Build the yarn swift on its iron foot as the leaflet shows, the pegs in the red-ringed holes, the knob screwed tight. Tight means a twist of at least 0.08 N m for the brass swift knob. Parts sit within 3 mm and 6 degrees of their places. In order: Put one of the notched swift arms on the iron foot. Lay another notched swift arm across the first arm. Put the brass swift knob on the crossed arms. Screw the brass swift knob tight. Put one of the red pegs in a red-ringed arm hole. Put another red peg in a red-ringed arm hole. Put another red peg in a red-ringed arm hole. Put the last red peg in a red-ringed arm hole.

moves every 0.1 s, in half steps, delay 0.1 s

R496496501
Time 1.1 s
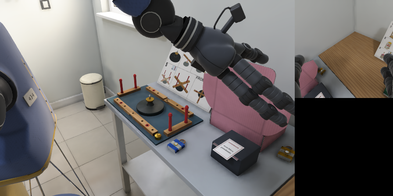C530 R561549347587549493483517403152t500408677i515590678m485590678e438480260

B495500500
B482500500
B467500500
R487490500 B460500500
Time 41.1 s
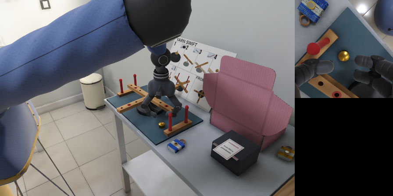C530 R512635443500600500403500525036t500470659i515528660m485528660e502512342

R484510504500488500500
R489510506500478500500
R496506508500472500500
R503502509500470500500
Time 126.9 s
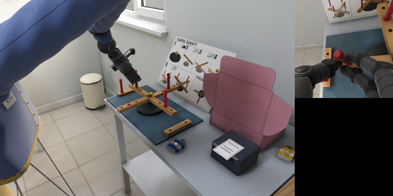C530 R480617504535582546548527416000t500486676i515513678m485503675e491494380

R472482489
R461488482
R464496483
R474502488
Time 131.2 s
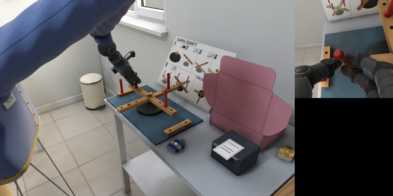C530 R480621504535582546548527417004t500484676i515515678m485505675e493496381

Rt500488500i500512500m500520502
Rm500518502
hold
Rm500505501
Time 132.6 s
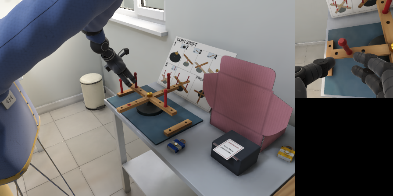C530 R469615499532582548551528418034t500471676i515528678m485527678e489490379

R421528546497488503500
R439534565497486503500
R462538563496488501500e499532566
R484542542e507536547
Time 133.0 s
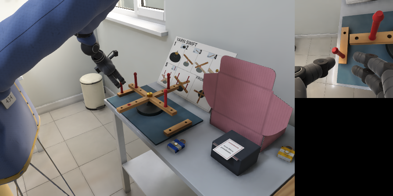C530 R457623510527584548557526422034t500471676i515528678m485527678e488495395

R497536520e514532520
R502518506e512520504
Re507508495
hold
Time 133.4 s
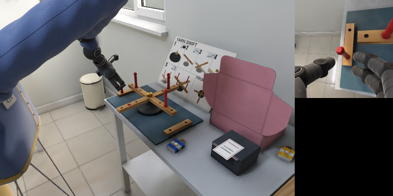C530 R457627513526584548557526423034t500471676i515528678m485527678e489498398

hold
R502514512t500504500i500495500m500496500
R505528519
R506530521m500496500
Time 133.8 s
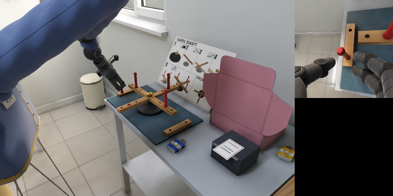C530 R457629514526584548558526423030t500473676i515526678m485526678e489499399

R506522517t500504500i500495500m500496500
R503512509i500495500m500496500
R500504504t500504500m500496500
Rt500504500i500495500m500496500
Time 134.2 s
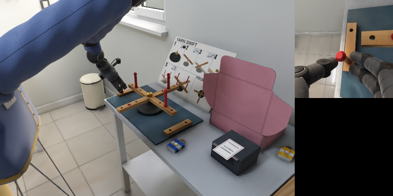C530 R459634517526584548557526423020t500478676i515519678m485520678e490504402

Ri500495500m500496500
Rt500504500i500495500m500496500
Ri500495500m500495500
Rt500504500i500495500m500496500
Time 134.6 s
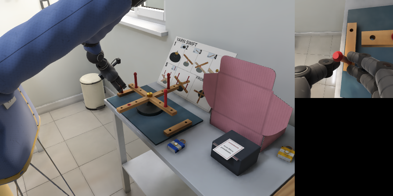C530 R459634517526584548557526423010t500482676i515514678m485516678e490504402

Rt500504501i500495500m500495500
Rt500499501i500500499m500495500
Rt500498500i500501499m500495500
Rm500495500
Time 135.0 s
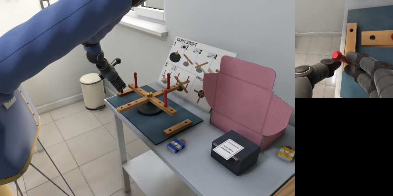C530 R459634517527584548557526423007t500482677i515513678m485510678e490504402

R498496501t500505498i500497499m500500499
R497480499t500509498i500494499m500498499
R499462492500502500500t500511497i500492498m500497498e495474476
R507456461501510502500i500491497e494462460
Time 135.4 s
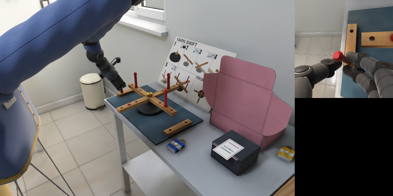C530 R459630516527583548557527422002t500486676i515514679m485507677e489501401

R512458429499518503500i500489496m500497498
R516460411498526501500m500498499
R516464406496532501500
R516464406496536501500e473446461
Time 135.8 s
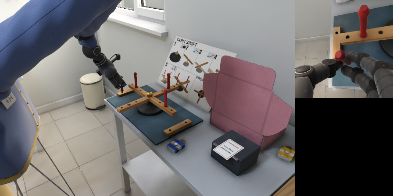C530 R462622500533584543543527414000t500487676i515514679m485504675e487491390

R516466406497540499500e467442469
R515468407497540499500e466446472
R516468405497538499500e470450466
R518470404499534498500e473458461
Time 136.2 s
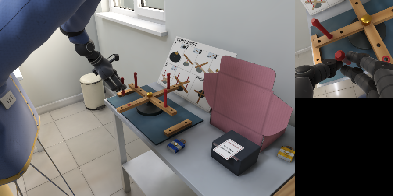C530 R466615479543584532518527405000t500487676i515514679m485504675e481480382

R515478409499530496500e482466462
R511496432499520498500e489486476
R507510457497512499500
R503512480497506499500
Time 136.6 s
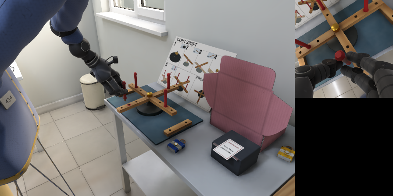C530 R469614464549583526504528404000t500487676i515514679m485504675e478475376

hold
hold
hold
R500500500t500505498i500488495
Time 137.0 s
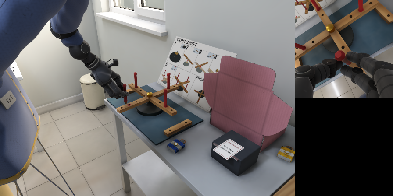C530 R470615463549583525503527404000t500487676i515514679m485504675e478475377

R503500501
R507500502499500498500
R508500504
R507502502499500498500
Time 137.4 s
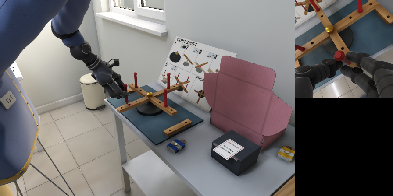C530 R471615463550583525503527404000t500487676i515513678m485504675e479476376

R507502502501500497500
R504502500
R501502502499500498500
R499502503
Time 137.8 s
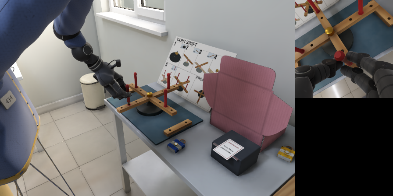C530 R473616463551583525504527404000t500487676i515513678m485504675e480477376

R497502503
R496504501
R498508501
R498510501
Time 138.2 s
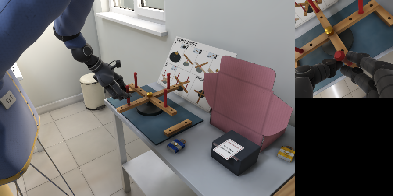C530 R473617464551582525504527404000t500487676i515513678m485504675e480477378

R498510501
R496508501
R496506501
hold
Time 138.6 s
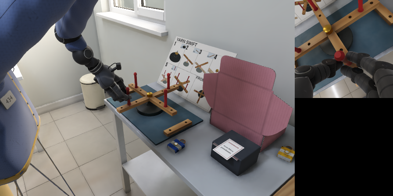C530 R473619464551582525504527404000t500487676i515513678m485504675e481479379

R498502501
hold
hold
hold
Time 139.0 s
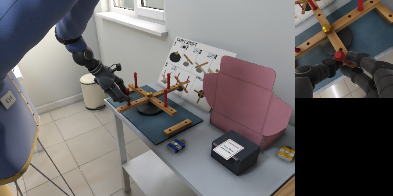C530 R473620463551582525504527404000t500487676i515513678m485504675e481480380

R495498504500502500500
R494498507500504500500
R495498508500504500500
R494498507500504500500
R495498504500504500500
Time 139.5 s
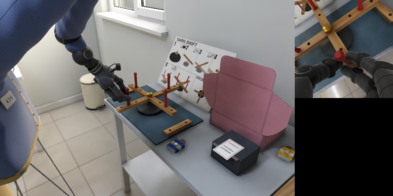C530 R472620464551582524502527404000t500487676i515513678m485504675e480479382

hold
Ri500487494
hold
Rt500504499i500490496
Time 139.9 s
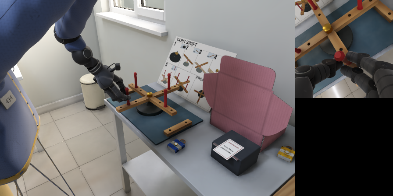C530 R472620465552583523500527404000t500487676i515513678m485504675e480479383

Rt500502499i500497499
Rt500499500i500501500m500501500
Rt500498499i500503500m500503500
Rt500497500i500504500m500504500
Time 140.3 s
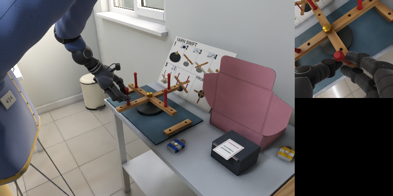C530 R472620465552583523500527404002t500485676i515514678m485504675e480479383

Rt500496500i500504500m500505500
Rt500488500i500511500m500516502
Rt500486500i500514499m500521502
Rt500488500i500511500m500519502
